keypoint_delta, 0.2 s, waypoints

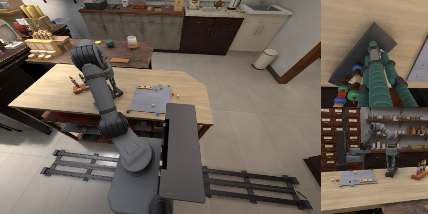R -365 600 605, 0 100 0, 72 0 70, 26. Camera 661, 0 81 59, 100 0 0

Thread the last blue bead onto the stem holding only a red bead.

R500483500
